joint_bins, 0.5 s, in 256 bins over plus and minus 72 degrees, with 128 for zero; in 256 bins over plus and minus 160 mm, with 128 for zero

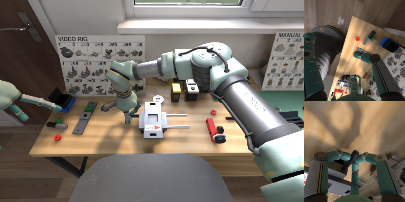R joints 90 -5 -109 77 -111 87 -126, 475 96 29, -1 -3 -100, 100 3 -1, 7, tips 0 -18 132, 5 6 132, -6 6 131. L joints 117 78 -107 123 -120 117 55, 356 401 190, 0 0 -100, 64 77 0, 120, tips 0 6 145, 86 -49 137, -86 -49 138. Torso joints 295. Base. Head -1 49. Camera 103 4 566, 65 -2 -76, -2 -100 0

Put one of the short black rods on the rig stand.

128 126 128 126 128 128 128 9 128 114 134 140 141 143 115 139 144 128 128 128 128 128 128 128 215 128 128 128 128 128 128 128 128 128 128 128 128 128 128 128
